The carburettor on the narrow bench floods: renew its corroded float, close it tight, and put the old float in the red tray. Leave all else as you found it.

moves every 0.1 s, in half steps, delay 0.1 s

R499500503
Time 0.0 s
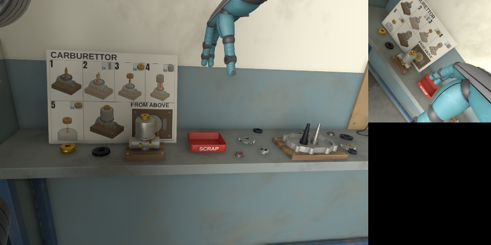C522 R521513356500600500470500595081t513490603i518589604m503590605e463491302

B505498494
B516492480
B530484462
B540478450
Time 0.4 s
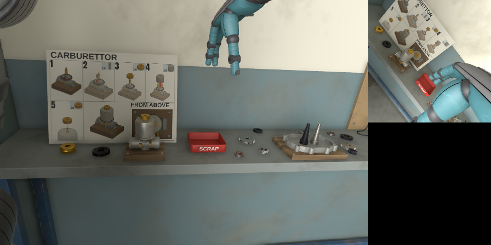C522 R524512357500600501474500596081t513490603i518589604m503590605e464491305

B541477449
B534482458
B520490475
hold
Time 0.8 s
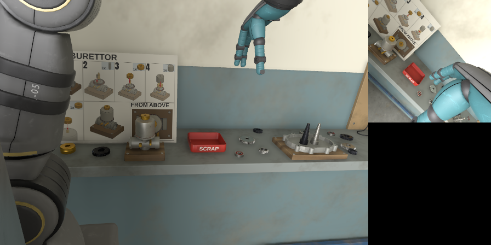C522 R537513365500600500487500599081t513490603i518589604m503590605e471491320

hold
hold
hold
hold
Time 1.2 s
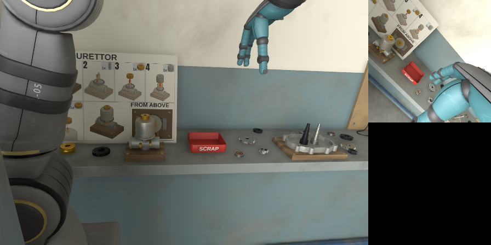C522 R538513364500600500487500599081t513490603i518589604m503590605e472491322

hold
hold
hold
Ri501500500
Rm501500500
Ri502500500m502500500
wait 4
R496500505i500499500
R479504519500506500500t500506501i500491501m500494500
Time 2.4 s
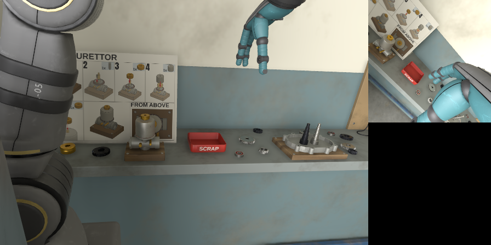C522 R538513365500600500487500599081t513490603i520589604m505590605e472491322

R457508540500514500500t500511501i500486501m500488500
R429512566500532500500t500512501i500487500m500488500
R410516585500550500500t500512500i500488500m500488500
R398520595500568500500t500511500i500489500m500488500
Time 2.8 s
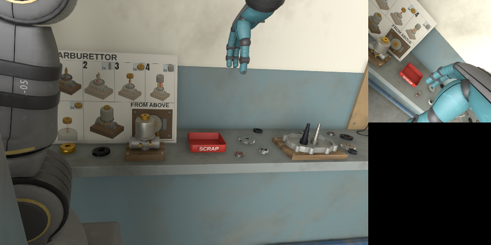C522 R530514371500600500498500600062t513501605i520574605m505578605e465489321

R393522599500580500500t500511500i500495500m500488500
R392526597500586500500t500505500i500496500m500495500
R393528599500588500500t500504500m500496500e416512488
R393530599502588499500t500503500i500498500e430514508
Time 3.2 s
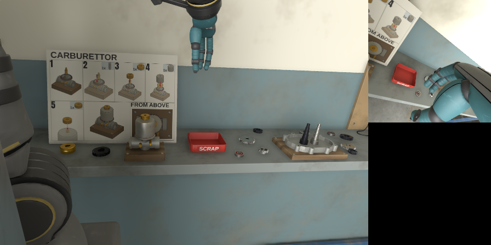C522 R513518387500600499541501591042t513511605i520566605m505566605e448489315

R396534599502588499500t501517497i499491499m500491498e448512527
R395542598502588499500t500502500i500498500m500498500e465508541
R397548597502586499500i500502500m500502500e488504557
R403558592502576499500t499493501e504502565
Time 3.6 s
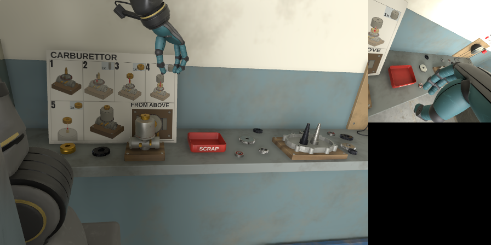C522 R495524403500600499580500560029t513519604i519561605m505561605e438491318

R410566585503564500500e504508573
R431572565503542500500e496510561
R452574546t500499500
R474556526
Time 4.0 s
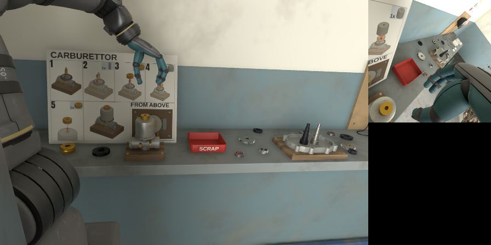C522 R482535416501600500595499530038t512514605i520565605m505565605e438492329

hold
hold
hold
hold
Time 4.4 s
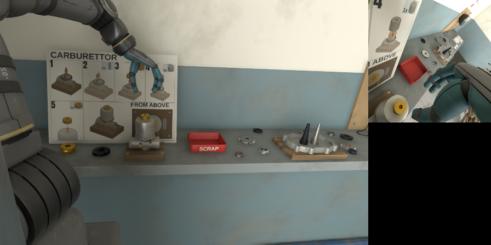C522 R479540418500600500596500529038t512514605i520565605m505565605e436493332

R500512503500516500500
R501528504500532500500
R499550506500554500500
R499566506500566500500
R501566504500568500500
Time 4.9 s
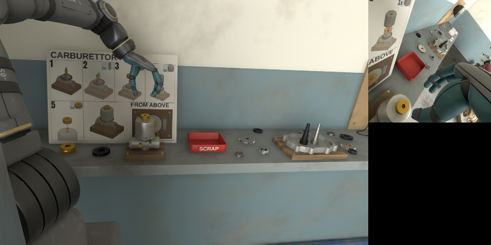C522 R479544419500600500599500514038t512514605i520565605m505565605e432496337

R501556502500558500500
R503534500500538500500
hold
hold
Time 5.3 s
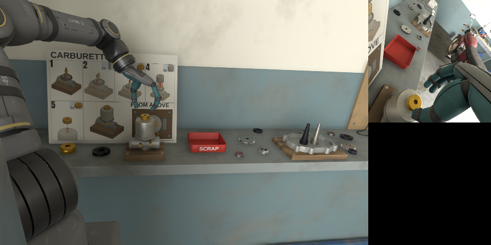C522 R479554419500600500598500480038t512514605i520565605m505565605e426504348

R501500502
hold
hold
R500502500500510500500
R502506499500524500500
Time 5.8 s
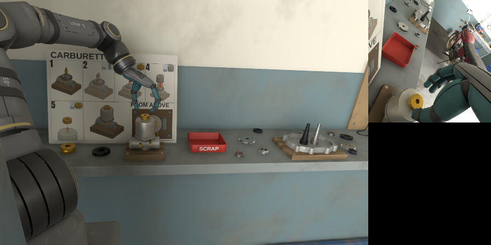C522 R479554419500600500597500478038t512514605i520565605m505565605e426505349

R502510499500538500500
R500512500500546500500
R500514500500550500500
R500514500500550500500e517528545
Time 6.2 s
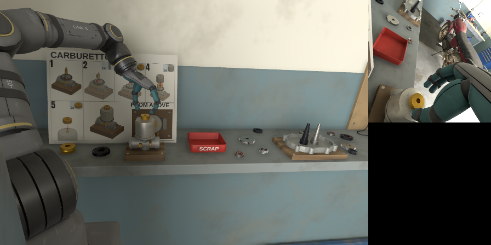C522 R479555419501600500593500464038t512514605i520565605m505565605e425508353

R502514499500550500500
R502512499498550501500
R503512500500550500500
R501514502500548500500
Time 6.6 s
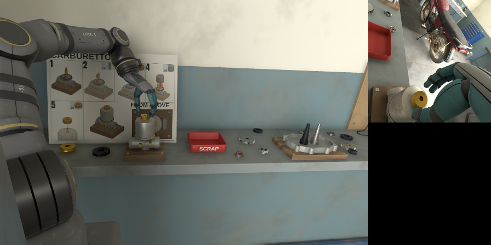C522 R479558419501600500577500436038t512514605i520565605m505565605e428513360

R501514502500540500500
R500512500
R502510499501512502500
R502510499
